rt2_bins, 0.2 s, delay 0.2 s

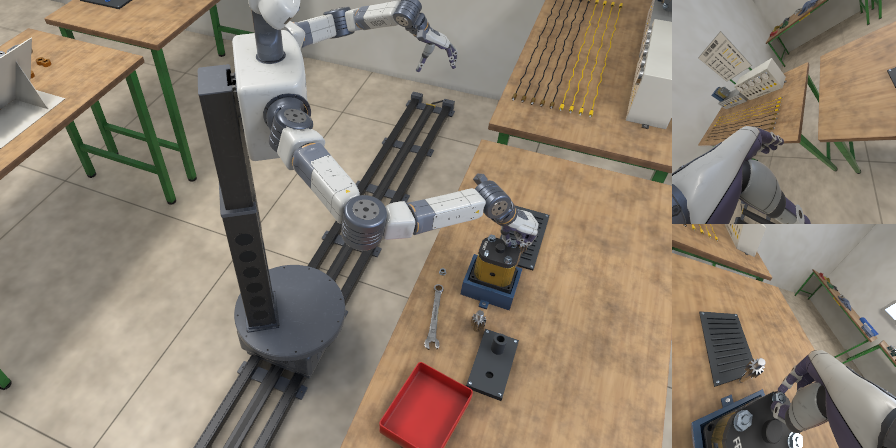R 616 -480 181, 0 -1 -100, 100 7 0, 5, tips 16 33 124, 16 59 125, 7 45 63, -10 42 57, -22 42 51. L 590 205 297, 0 0 -100, -100 0 0, 96, tips 15 12 123, 21 -106 124, 4 -106 125, -13 -107 122, -28 -104 102. Base. Camera 9 -1438 1372, 9 68 -73, 99 -17 -3

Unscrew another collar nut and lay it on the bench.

0 129 128 128 127 128 192 255 128 128 128 128 128 128 128 128 128 128 128 128 128 128 128 128 128 128 128 128 128 0 128 128 128 128 128 128 128 128 128 128 128 128 128 128 128 128 128 128
